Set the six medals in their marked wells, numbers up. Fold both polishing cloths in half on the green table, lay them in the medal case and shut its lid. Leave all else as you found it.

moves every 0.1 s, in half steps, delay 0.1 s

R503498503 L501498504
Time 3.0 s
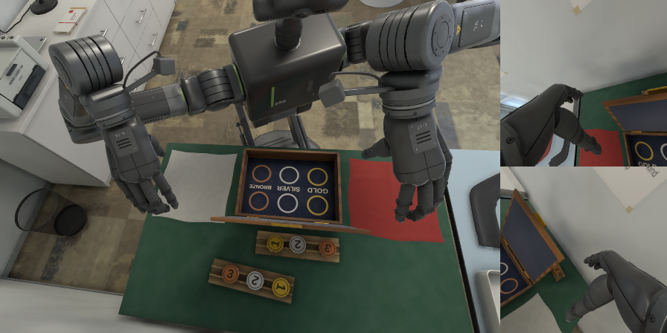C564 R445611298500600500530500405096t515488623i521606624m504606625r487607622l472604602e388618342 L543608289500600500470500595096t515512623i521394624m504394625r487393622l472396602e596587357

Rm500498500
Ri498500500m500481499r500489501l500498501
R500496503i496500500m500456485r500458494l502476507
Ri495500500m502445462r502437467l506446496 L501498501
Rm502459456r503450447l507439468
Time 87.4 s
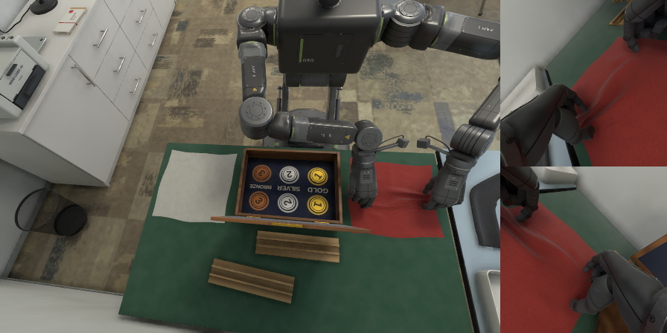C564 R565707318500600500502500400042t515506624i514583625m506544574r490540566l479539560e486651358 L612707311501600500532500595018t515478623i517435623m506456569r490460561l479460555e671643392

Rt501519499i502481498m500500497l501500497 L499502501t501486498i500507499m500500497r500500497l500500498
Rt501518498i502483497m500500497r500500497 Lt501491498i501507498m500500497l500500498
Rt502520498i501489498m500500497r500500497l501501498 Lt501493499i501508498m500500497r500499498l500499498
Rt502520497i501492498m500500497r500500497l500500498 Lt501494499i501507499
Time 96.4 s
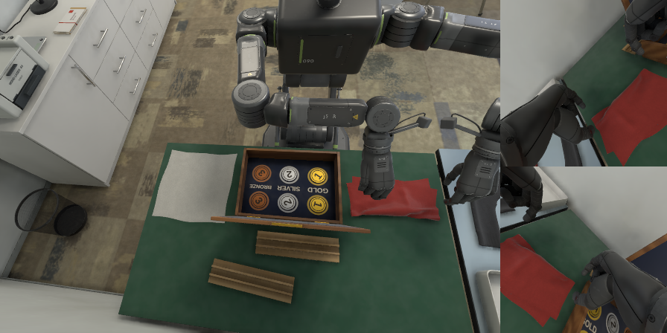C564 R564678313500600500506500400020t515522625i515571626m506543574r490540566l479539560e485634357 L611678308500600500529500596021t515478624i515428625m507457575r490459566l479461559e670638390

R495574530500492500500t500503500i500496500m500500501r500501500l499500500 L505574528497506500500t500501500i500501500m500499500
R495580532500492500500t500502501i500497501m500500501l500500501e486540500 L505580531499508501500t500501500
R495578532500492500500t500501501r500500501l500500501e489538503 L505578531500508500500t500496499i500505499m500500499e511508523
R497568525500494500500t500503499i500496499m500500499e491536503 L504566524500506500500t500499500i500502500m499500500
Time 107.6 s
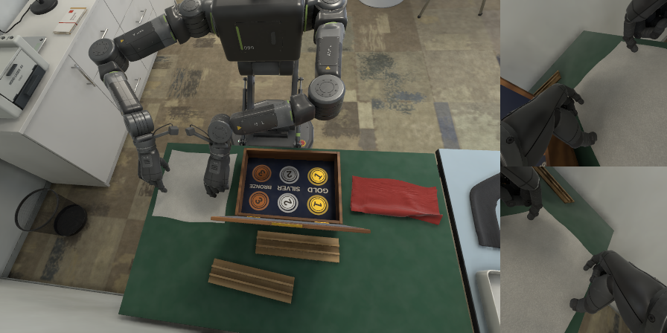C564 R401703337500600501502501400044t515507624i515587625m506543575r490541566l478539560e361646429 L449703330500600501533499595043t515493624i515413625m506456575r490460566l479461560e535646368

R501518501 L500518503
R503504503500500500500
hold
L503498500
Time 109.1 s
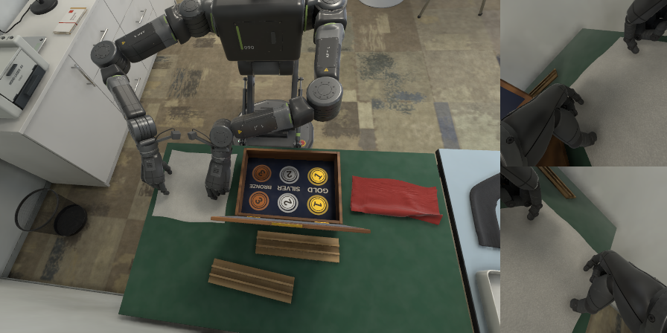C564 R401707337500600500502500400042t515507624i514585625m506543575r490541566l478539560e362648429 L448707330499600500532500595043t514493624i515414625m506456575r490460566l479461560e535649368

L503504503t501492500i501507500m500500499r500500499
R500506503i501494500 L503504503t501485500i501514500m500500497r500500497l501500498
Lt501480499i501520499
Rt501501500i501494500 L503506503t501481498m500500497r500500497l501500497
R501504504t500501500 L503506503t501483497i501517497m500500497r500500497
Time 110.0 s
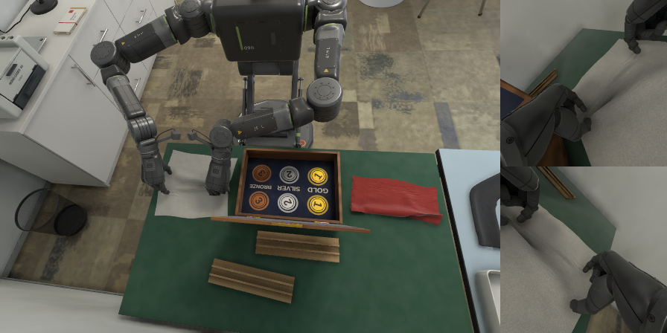C564 R401707336501600500502500400042t514505624i515581625m506543575r490541566l478539560e362648429 L448707329499600500532501595003t516465621i517437623m506456568r491460560l480461555e535649368

Rt501513500i501489499m500500497r500500498l501500498 Lt500494499i500509498m500500497r500499497l500499498
R500506503t502520499i502482498r500500497 L503504503t500494499i500508498m500500497
R500506503501500501500t502520499i502482498m500500497l501500497 L503504503499500499500t500495499i500507498m500499498l500499499
Rt501520498i501487498m500500497r500500497 L503506500t501494499i501506499r499499499l500499499
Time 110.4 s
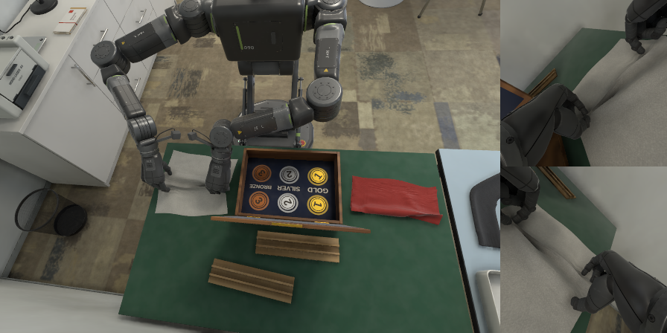C564 R401707337500600500502500400030t515511624i516569624m506543572r490541564l479539558e362648429 L448708330499600500532500595000t516460621i517445622m506456564r491459557l479460552e534649368

R500504500t501520497i500491498m500500497r500500497l501500497 Lm500499499
R500504500500500500500t501519497i500492498m500500497r500500497 Lt500493498i501508498r499499499l500499499
Rt501516497i501493498m500500497r500500497l500500498 Lr500499499
Rt501513498i501494499m500500497r500500497l500500498 Lt500491498i501508497
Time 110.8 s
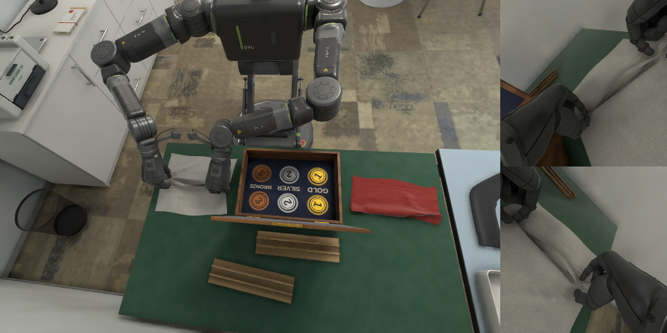C564 R401708337500600501502501400009t515526623i517557622m506543568r490540560l480539555e362648429 L448708330500600499532501595000t516460621i517445623m506455563r490458556l478459551e534649369

Rt501511498i501495499m500500497l500500498 Lr500499499
Rt501510498i500496500m500500497r499501498l500501498 Li502509497
Rt501509498i500496499m500501498 Lt501491497
Rt500508498i500495499m500501498r500501499
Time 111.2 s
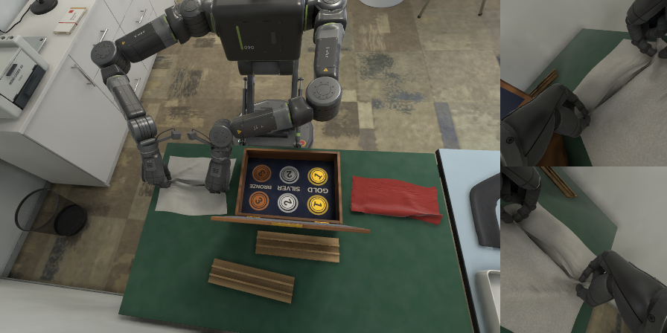C564 R401708337500600501502501400000t516535622i518552621m507543564r490541558l479540552e362648429 L448707330500600499532501595000t516459622i517445623m506455563r490457556l478459551e534649369

Rt501509498i501494499m500501499r500501499l500501499 Li501510496
R500502500m500501499 L503508503t500490496
Rt501510498i501493498r500501499l500501499 L503506503
R500504503t501512497i501492497r500501499 Lt501490497
R500504503i501492497
Rt501512496i502491497
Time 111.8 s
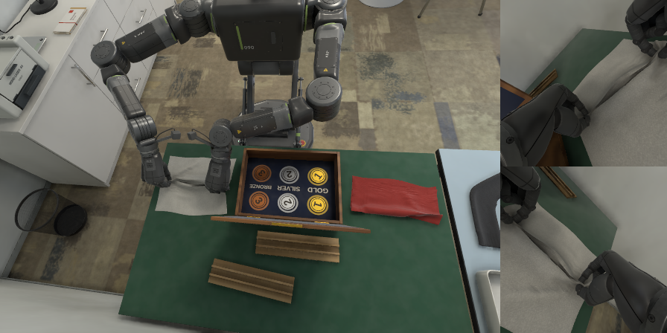C564 R401708337500600501502501400000t516535623i517550622m507545562r490542556l478541551e362648429 L448707330500600499532501595000t516459622i516445623m506455563r490457556l478459551e534649368

Rt501512496 Li502511496
R500496503t500511497i501492497 L503498503t501492497i502510497
R503484506t500510497i500493497 L503486506t500493498i501508498
R504466510t500509498i500494498 L503470511t500494498
R507452516 L502454514
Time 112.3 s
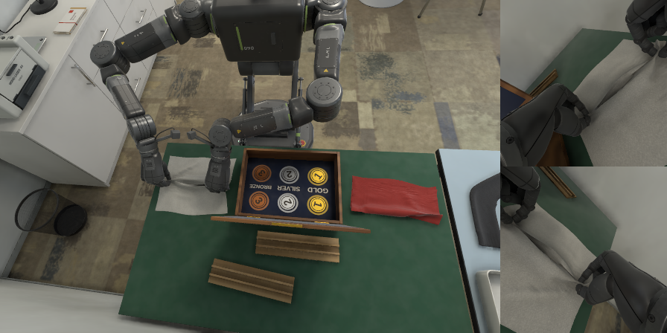C564 R401706337500600501502501400000t516536623i517551623m507545562r490543556l478541551e361647429 L448706330500600500532500595000t516460623i517445624m506455563r490457556l478459551e534648368

R504452516t501508498i501494498 L502454514
R505462511 L503464511i501506498
R506478506i501494498 L501478507t500494498
R503490503 L501490504
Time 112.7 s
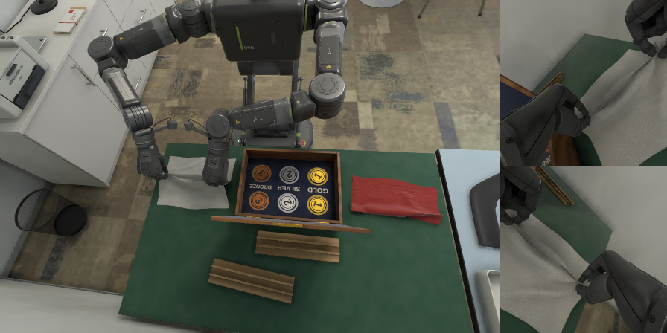C564 R402698340500600501502501400000t515536624i517551624m507545562r490543556l478541551e360645432 L448698332500600499532501595000t516460623i516445624m506455563r490457556l478459551e536644368

hold
hold
L501498501
R501494504 L501494504
R504480516 L505480517
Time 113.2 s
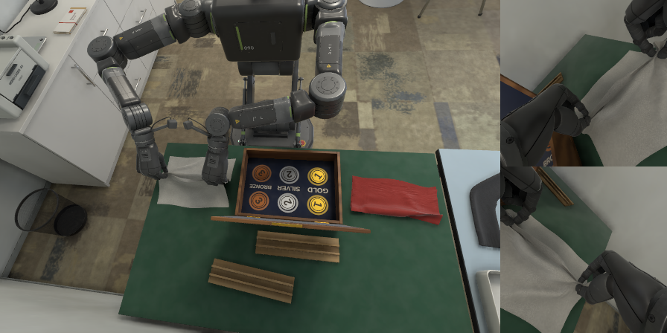C564 R402697340500600501502501400000t515536624i517551624m507545562r490543556l478541551e360645432 L448697333500600499532501595000t516460623i516446624m506455563r490457556l478459551e535644368

R509462530500498500500 L508462531e507474499
R513442546 L512442547501498501500e510462499
R514428556500498500500 L516430557
R514420561501498501500 L517422564501498499500
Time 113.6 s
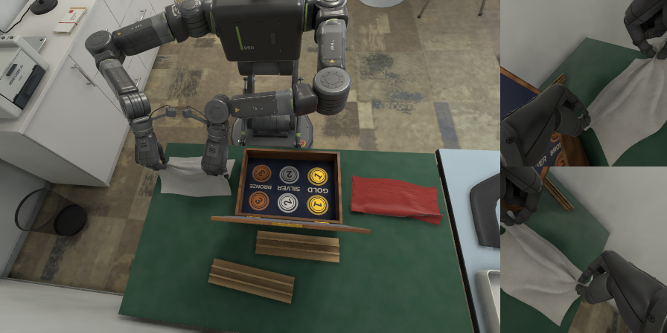C564 R403688347500600501503501400000t515536624i517551624m507545562r490543556l478541551e359642436 L450689340499600500531500595000t516460623i516446624m506455563r490457556l478459551e537639368

R514424561501496501500 L514424564501498499500
R513428557 L514428561501498499500
R511438550500498500500 L513436554501498499500
R510460534500498500500 L512456538501498499500e498470504
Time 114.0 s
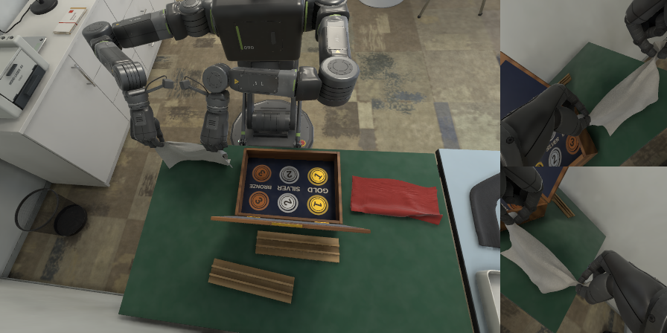C564 R406673359500600501505501400000t515536624i517551624m507545562r490543556l478541551e357638444 L452673353500600500530500595000t516460623i516446624m506455563r490457556l478459551e539631368

R508486514 L508482520
R504518493 L503516497
R501542475 L501540480
R498556463 L499556465
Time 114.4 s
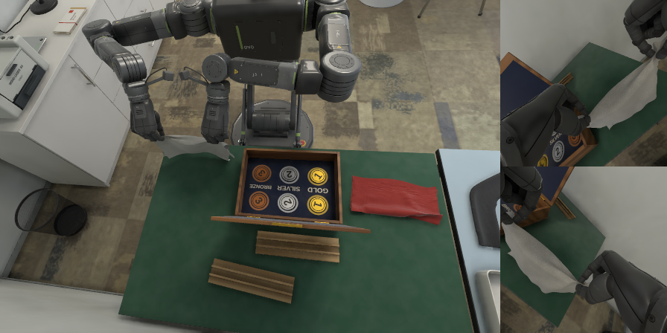C564 R407673361500600501506501400000t515536624i517551624m507545562r490543556l478541551e356638445 L453672355500600501529499596000t516460623i516446624m506455563r490457556l478459551e540628368

R497556456e505508476 L497556456
R497554450 L496556449
R496548446 L496550446
R494548445 L496548443e492524500
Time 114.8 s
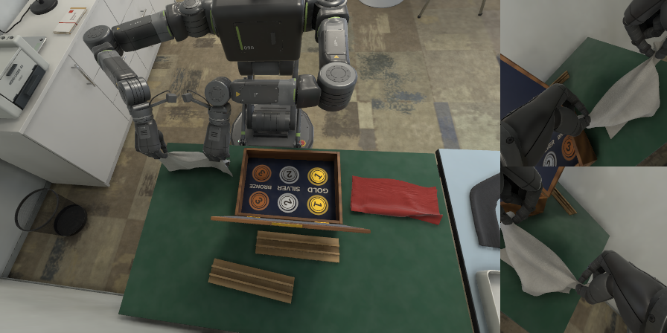C564 R405685351500600501506501400000t515536624i517551624m507545562r490543556l478541551e357640440 L452684345501600501529499596000t516460623i516446624m506455563r490457556l478459551e539635367

R494548445 L496548443
R496546443 L494548445
R496544443 L494546445
R496542446 L496542443
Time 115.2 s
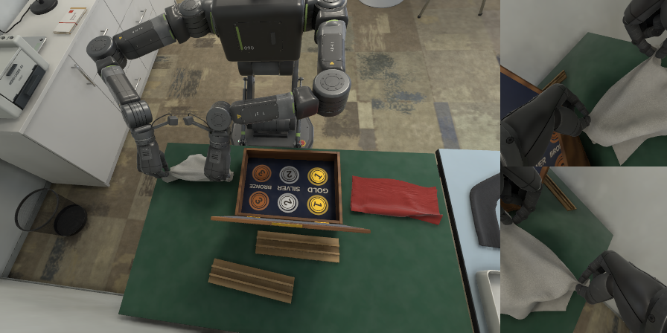C564 R404695338500600501506501400000t515536624i517551624m507545562r490543556l478541551e361643431 L451695333501600501529499596000t516460623i516446624m506455563r490457556l478459551e538641368

R496538446 L497540445
R496532449 L497534450
R497526453e522508462 L497526453
R497518459 L497518459
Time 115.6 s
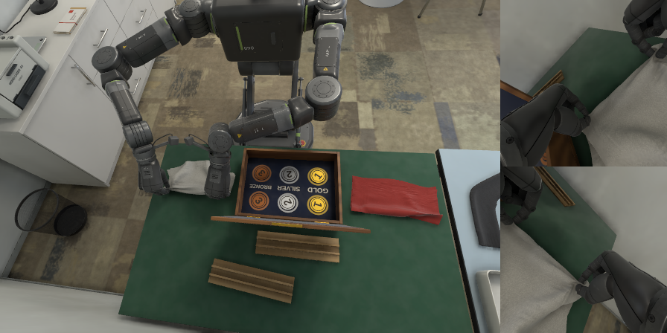C564 R403703327500600501506501400000t515536624i517551624m507545562r490543556l478541551e365647422 L450703321501600501529499596000t516460623i516446624m506455563r490457556l478459551e533647368

R498510469 L497512467
R500506483 L499506482e484500504
hold
hold
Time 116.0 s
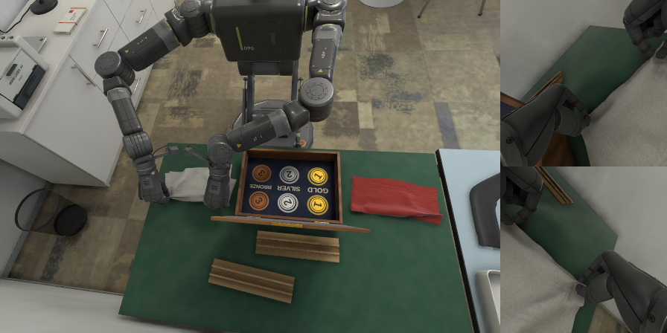C564 R402706321500600501506501400000t515536624i517551624m507545562r490543556l478541551e368648417 L449706316500600501529499596000t516460623i516446624m506455563r490457556l478459551e529649369

hold
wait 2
R501496501t500505498i500498499m500500501r500500501l500500501 L501496501t500498499i500502499m500500501r500500501l500500501
R501494501t500495500i499510501m500500502r500498503l501498502 L501494501t499509501i499492501m500500502r500501502l501502502
Rt499484501i498522502m500497507r500498506l501498504 Lt500520502i499481502m500501507r500502505l501502505
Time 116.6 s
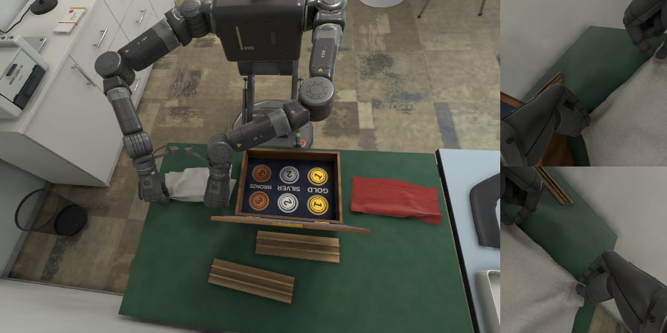C564 R402706321500600501506501400000t515536624i517551624m507545563r490542556l478541551e368648417 L449706316500600501529499596000t516460623i516445624m506455563r490457556l478459551e529648369

R501494501t499481501i498525502m500499510l501498507 L503494503t500522501i499479501m500501510r500502508l501502507
R501494501t500486501 Lr500501507l500501506
R501494501m500501504r500500502l500500504 L503494500t500507500m500500505
R501494501m500500502r500500502 Lr500500502
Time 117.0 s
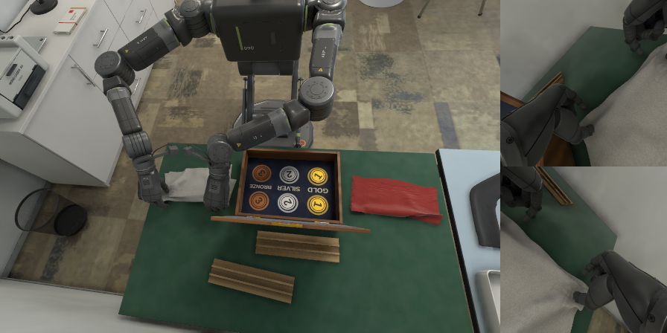C564 R402705321500600501506501400025t515519625i515575626m507543572r490540562l479539558e368648417 L449705316500600501529499596025t515481624i515425625m507457572r490460564l479461558e530648369

R501490501r500500502l500500501 L501490501
R501474501r500500502 L501474501r500500501
R501456501r500500502 L503456500
R503448500 L503448500
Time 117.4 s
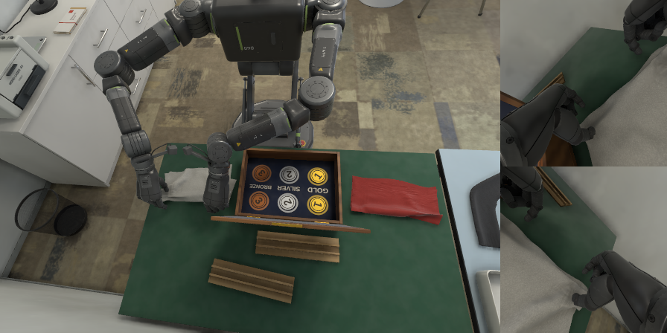C564 R402703321500600501506501400029t515517625i515577626m507543574r490540564l479539559e368647417 L449703315500600501529499596028t515483624i515424625m507457574r490460566l479461559e530647369

R503454497 L503454500
R503472497 L501472499
R503486500
R501496501
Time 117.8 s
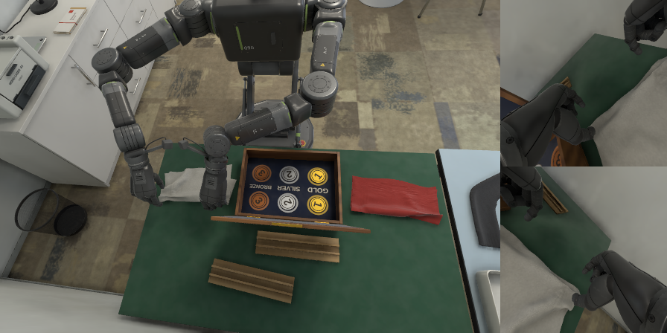C564 R402695320500600501506501400029t515517625i515577626m507543574r490540566l479539559e368645416 L449695315500600501529499596028t515483624i515424625m507457574r490460566l479461559e530643369

hold
hold
L503496503
R501502513500498500500t500507500i500493500 L503500511t500494500i500505500
R499508531500496500500t500512500i500487500 L499508528500502500500t500488500i500510500
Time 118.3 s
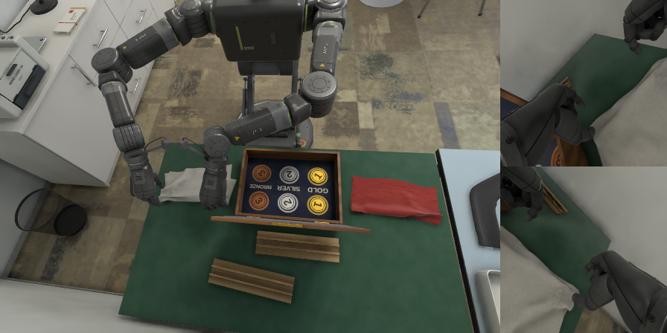C564 R402695320500600501506501400029t515517625i515577626m507543574r490540566l479539559e368644416 L449695315500600501529499596028t515483624i515424625m507457574r490460566l479461559e530643369

R496516556500494500500t500513500i501486500 L496516548499506501500t500488500i500511500
R495522579499490499500t500503499i501495499e464502564 L493524568499510501500t500490500i500511500e517508498
R494528583499490499500t500507498i501491498m500500499r500500499l500500499 L494528572500510500500t500497499i500503499m500500499r500500499
R495526571500492500500t500504500i500497500m499500500r500500501l500500501 L494528561500508500500t499500500i500501500m499500500r499500500
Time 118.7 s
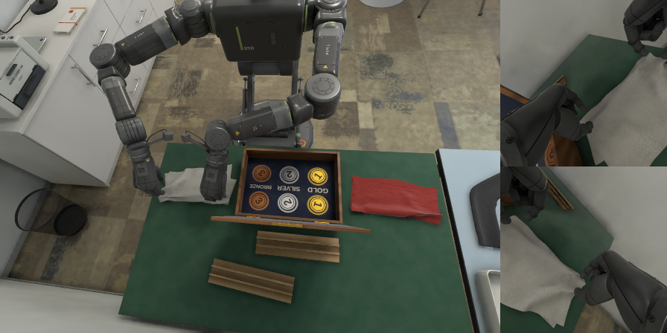C564 R401698331500600500510500401010t515529625i516564626m507543574r490540566l479539559e363645425 L448698324500600500533500594010t515471625i515435625m507457574r490460566l479461559e533644368

R499528548500494500500t500503500i500496500r499500500l501500500 L499528540t500501500i500501500r500500501
R501530524t501505499i501494499m500500498r500500498l500501498 L501528518t500496499i500505499m500500499r500500499
R501522507t500499500i499500500m500500501r500500501l500501500 L503522506t500498500i500501500m500500501r501500500
R501510501t499500500i499503500m500500501r500500501l500500501 L501510501m500500501
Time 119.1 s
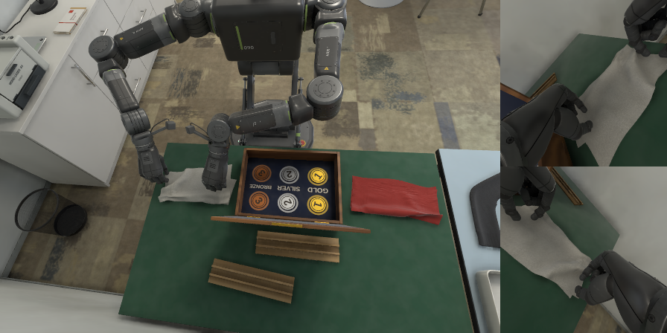C564 R400705341500600500514500401003t515533624i516558625m506543573r490540565l479539559e359646434 L447704333500600500536500593008t515470624i516438625m506457574r490460566l479461559e534647368

Rt499498501 Lt500496499i500503499m500500499r500500499l500499499
Lt500499500i500499500m500499500r499500500l500500501
Lt500496499i500503499m500500499r499500499l501500500
R501498501 L501498501t500502501i500497501m500500501r500500501l500500501
